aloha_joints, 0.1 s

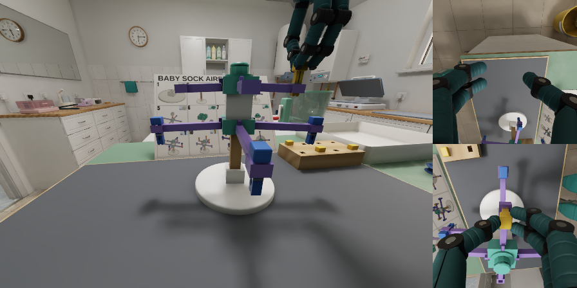R joints 104 68 -65 101 110 -100 -117, 447 -193 257, -2 5 -100, -100 7 2, 10, tips 0 -13 145, 12 15 146, -12 14 147. L joints 120 90 -85 95 -67 104 26, 434 376 311, 0 0 -100, 100 -9 0, 46, tips 0 32 145, 12 -31 147, -12 -31 146. Torso joints 469. Base. Head -9 20. Camera 199 -14 209, 93 -14 -34, -15 -99 0
[2.095, 1.575, -1.491, 1.650, -1.172, 1.807, 0.458, 0.36, 0.000, 0.032, 0.145, 0.012, -0.031, 0.147, -0.012, -0.031, 0.146, 1.823, 1.192, -1.140, 1.765, 1.920, -1.742, -2.037, 0.08, 0.000, -0.013, 0.145, 0.012, 0.015, 0.146, -0.012, 0.014, 0.147, 0.469, 0.000, 0.000, 0.000, -0.149, 0.351]

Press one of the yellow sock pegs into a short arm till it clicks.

[2.090, 1.573, -1.494, 1.650, -1.172, 1.803, 0.458, 0.36, 0.000, 0.033, 0.145, 0.012, -0.031, 0.147, -0.012, -0.031, 0.146, 1.799, 1.201, -1.162, 1.791, 1.900, -1.698, -2.056, 0.00, 0.000, 0.003, 0.137, 0.012, 0.003, 0.141, -0.012, -0.001, 0.141, 0.470, 0.000, 0.000, 0.000, -0.148, 0.351]
